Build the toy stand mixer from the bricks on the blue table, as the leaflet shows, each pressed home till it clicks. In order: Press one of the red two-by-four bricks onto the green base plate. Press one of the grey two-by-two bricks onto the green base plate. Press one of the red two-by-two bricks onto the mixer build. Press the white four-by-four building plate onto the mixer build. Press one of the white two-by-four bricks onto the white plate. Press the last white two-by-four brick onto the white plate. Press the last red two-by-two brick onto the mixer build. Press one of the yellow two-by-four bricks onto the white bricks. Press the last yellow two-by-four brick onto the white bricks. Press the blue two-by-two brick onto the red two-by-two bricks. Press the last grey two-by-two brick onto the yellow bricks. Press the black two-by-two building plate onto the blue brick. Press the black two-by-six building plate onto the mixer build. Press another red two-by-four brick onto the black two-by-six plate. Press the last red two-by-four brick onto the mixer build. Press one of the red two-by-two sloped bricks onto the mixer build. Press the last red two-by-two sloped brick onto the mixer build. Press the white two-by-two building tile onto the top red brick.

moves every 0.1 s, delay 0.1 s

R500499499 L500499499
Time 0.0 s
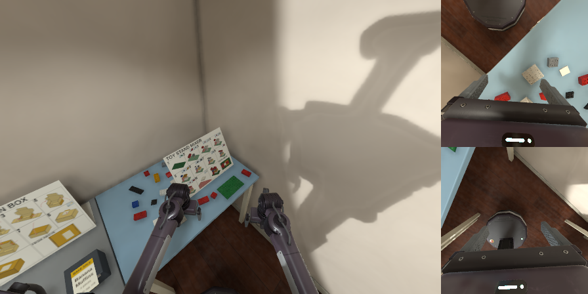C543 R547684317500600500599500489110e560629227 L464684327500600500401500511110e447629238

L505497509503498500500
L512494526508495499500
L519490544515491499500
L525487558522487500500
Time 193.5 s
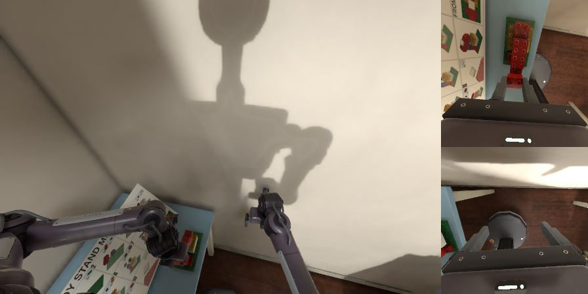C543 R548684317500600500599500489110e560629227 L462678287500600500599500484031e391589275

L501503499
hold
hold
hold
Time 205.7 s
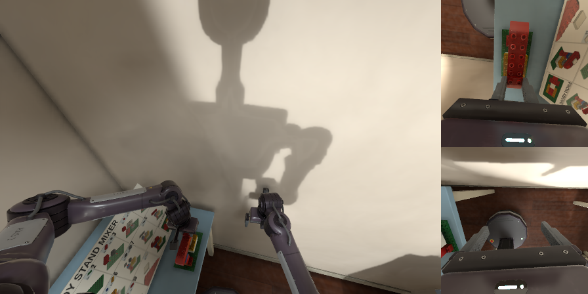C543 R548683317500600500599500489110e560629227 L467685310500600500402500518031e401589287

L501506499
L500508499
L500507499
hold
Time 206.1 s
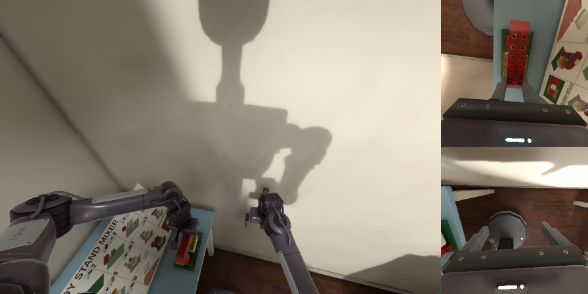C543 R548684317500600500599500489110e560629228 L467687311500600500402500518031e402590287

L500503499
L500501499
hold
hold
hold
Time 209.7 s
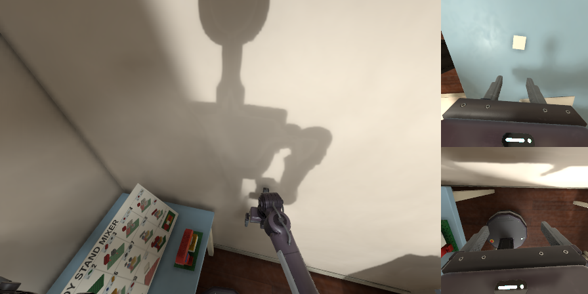C543 R548684317500600500599500489110e560629228 L419700212500600499407500536050e377577247

L487517470
L495514485500501500500
L499509496
hold
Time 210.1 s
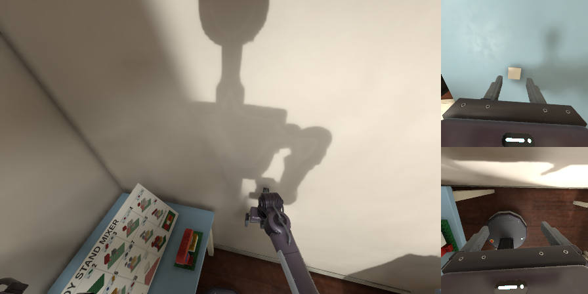C542 R548684318500600500599500489110e560629228 L413708198500600500407500538050e380586243

hold
hold
L501509499
L501518499
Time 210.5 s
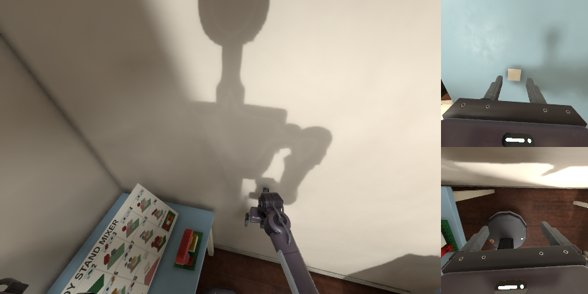C543 R548684318500600500599500489110e560629228 L412709198500600500407500538050e381587243

L501519499500499500500
L501515499
L501509499
hold
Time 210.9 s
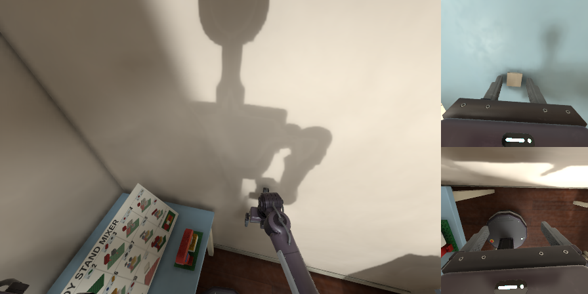C542 R548684318500600500599500489110e560629228 L412716198500600500407500537050e383592242

hold
hold
L500499499500500500469
hold
L501500499
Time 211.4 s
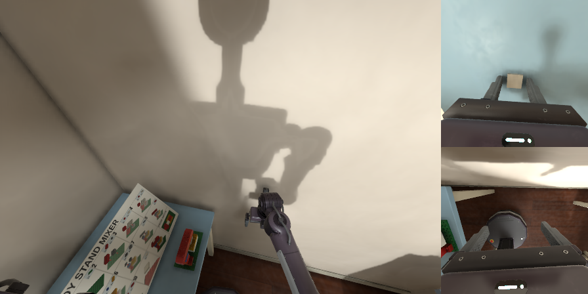C542 R548684318500600500599500489110e560629228 L412717198500600500407500537050e384592242

hold
hold
hold
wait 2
L501492500
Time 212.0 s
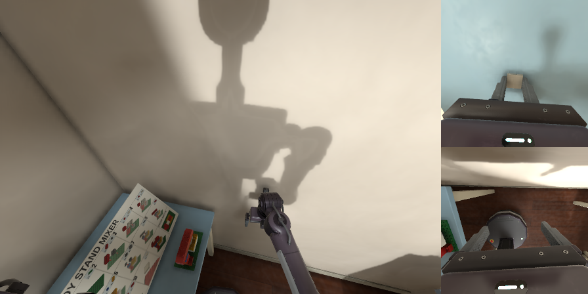C542 R548684318500600500599500489110e560629228 L412717198500600500407500537031e384593242

L502479502
L507471513
L517469530500499500500
L525472546500497500500
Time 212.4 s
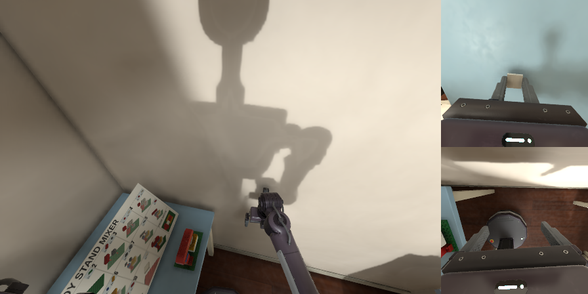C542 R548684318500600500599500489110e560629228 L414709201500600500407500537031e380586243

L529476555500497500500
L531479558500497500500
L531479558500496500500
L531479558500496500500
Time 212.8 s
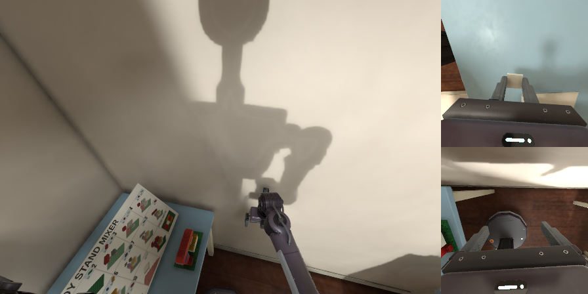C543 R548684317500600500599500489110e560629228 L425698223500600499406500533031e376574248

L531480558500496500500
L531480558500496500500
L531480557500496500500
L530480557500496500500e512520528
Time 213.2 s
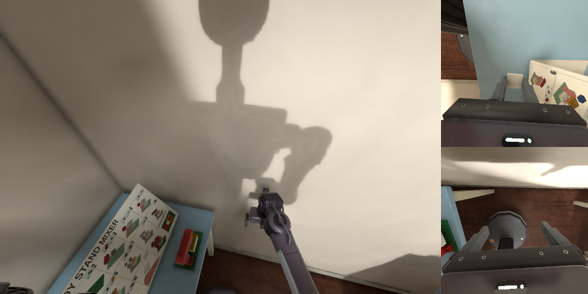C543 R548684317500600500599500489110e560629228 L439690249500600500404500527031e376571252

L530480557500497501500
L530480557500497501500
L530483557499496501500
L529489554499497501500
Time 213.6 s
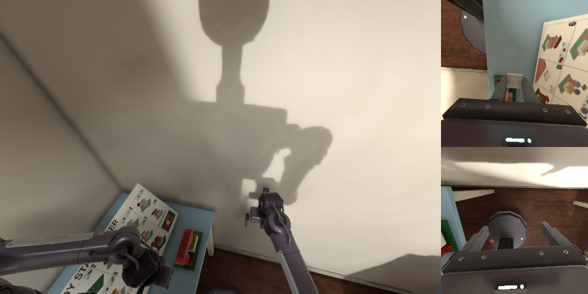C543 R548683317500600500599500489110e560629227 L452680275501600501402500522031e382580265

L527495549499498501500
L521500537500498500500e524510527
L512505521
L506507509
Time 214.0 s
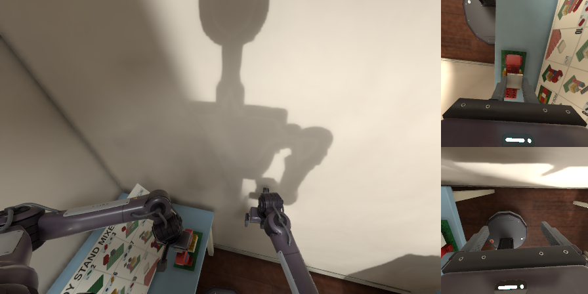C543 R547683317500600500599500489110e560629227 L463678296500600499402500518031e394588279

L502505502
L501503499
L500501499
hold
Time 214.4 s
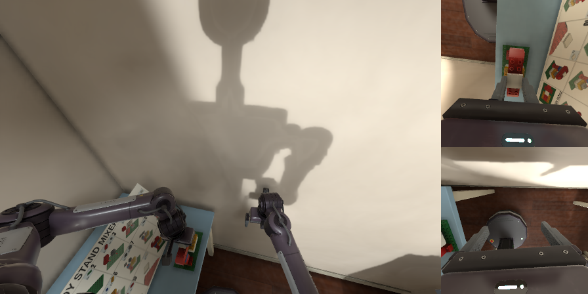C543 R548683317500600500599500489110e560629227 L465680299500600500402500518031e396589281

hold
hold
L501502499
L501504500
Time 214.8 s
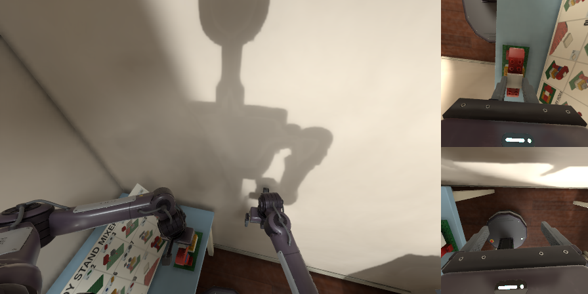C543 R548683317500600500599500489110e560629227 L465680299500600500402500518031e396589281

L501505500
L501505499
L501506498
L500507498
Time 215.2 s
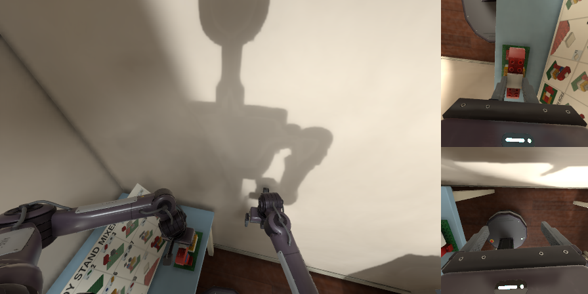C543 R548683317500600500599500489110e560629227 L465682300500600500402500518031e397590281

L500507498
hold
L500502498
L500500498
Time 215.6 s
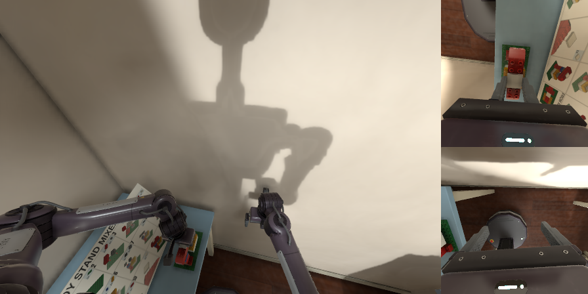C543 R548683317500600500599500489110e560629227 L465683300500600500402500518031e397590281

hold
hold
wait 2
L501500499500500501540
L501500499500500501540
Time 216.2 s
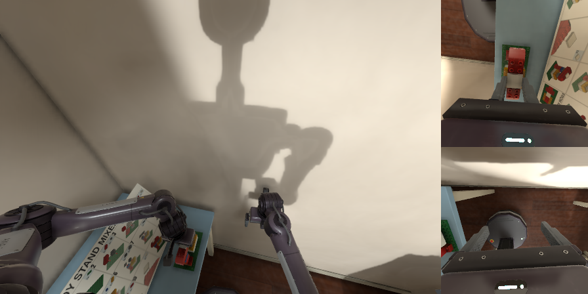C543 R548683317500600500599500489110e560629227 L465683299500600500402500518031e396590280

L500500499500500500540
L500500499500500500540
L501499499500500500540
L501499499500500500540
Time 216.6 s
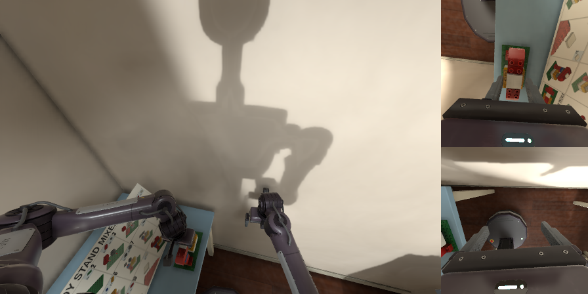C543 R548683317500600500599500489110e560629227 L465683299500600500402500518054e397590281

L501499499500500500540
L501499499500500500531
hold
hold
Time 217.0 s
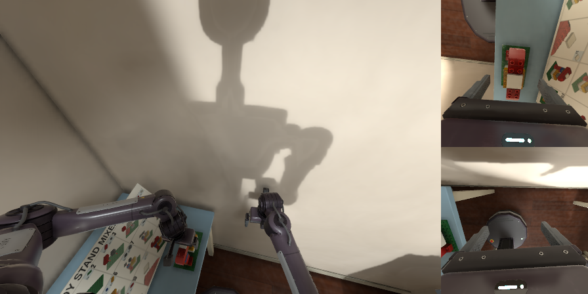C543 R548683317500600500599500489110e560629227 L465683299500600500402500518108e397590281

L500498499
L500488499
L500477497
L499470488e495486504
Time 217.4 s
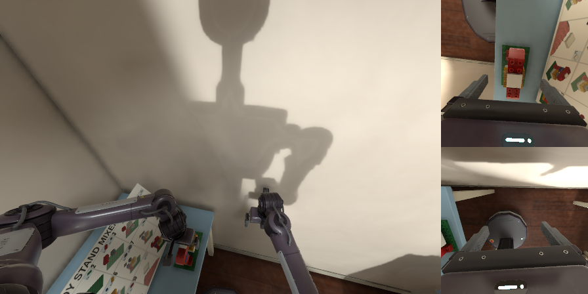C543 R548683317500600500599500489110e560629227 L465681299500600500402500518110e396590281

L497468478e492477507
L495475467e491477504
L494483461e491482500
L494489465e494489497
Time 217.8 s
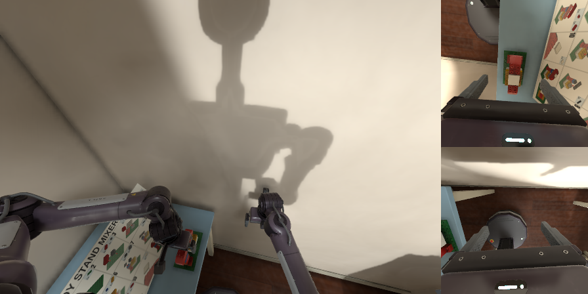C543 R548683317500600500599500489110e560629227 L463669291500600500402500518110e392582282

L496494475
L499497487
hold
hold
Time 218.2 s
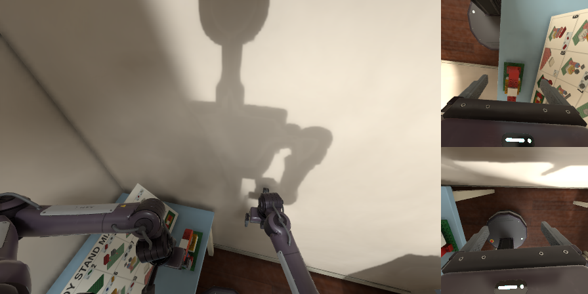C543 R548683317500600500599500489110e560629227 L461666280500600500402500518110e390579281

hold
hold
hold
hold
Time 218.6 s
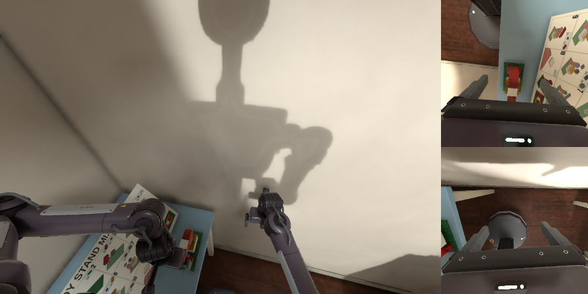C543 R548683317500600500599500489110e560629227 L461666280500600500402500518110e390579280

hold
hold
hold
hold
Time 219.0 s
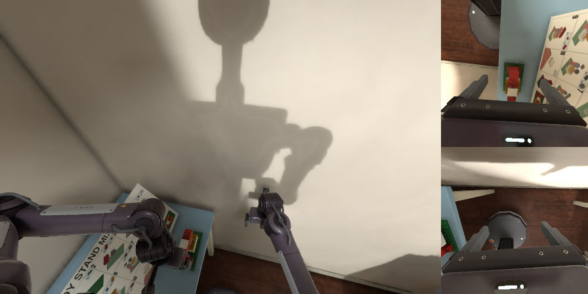C543 R548683317500600500599500489110e560629227 L461666280500600500402500518110e390579281

hold
hold
hold
hold
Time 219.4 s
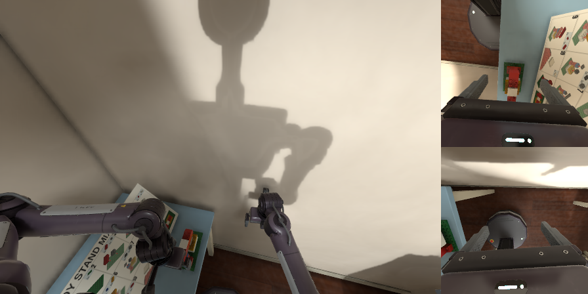C543 R548683317500600500599500489110e560629227 L461666280500600500402500518110e390579281

done
